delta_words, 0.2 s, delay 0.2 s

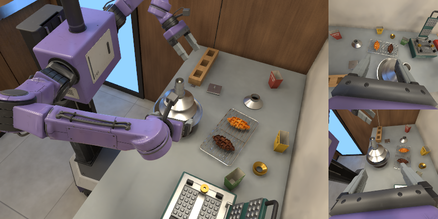R 28 585 470, 27 61 74, 95 -4 -31, 94. L 110 608 842, 61 65 -45, -60 0 -80, 70. Base. Camera 956, 0 75 66, 100 0 0

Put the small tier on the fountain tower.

R right 0 L right 113 down 30 away 35 ccw 7 B500500500
